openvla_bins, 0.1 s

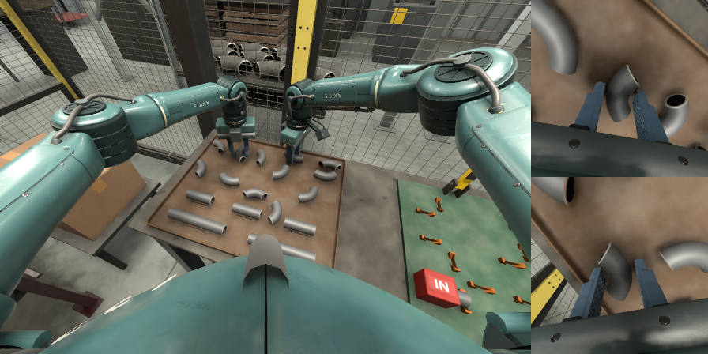R 91 -68 647, 1 66 75, -56 63 -54, 37. L -86 -81 657, 0 66 75, 100 -4 3, 35. Base. Head 0 49. Camera 468, 0 -66 -75

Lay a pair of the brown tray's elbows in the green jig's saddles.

128 128 128 128 128 128 3 128 128 128 128 128 128 1 128 128 128 128 128
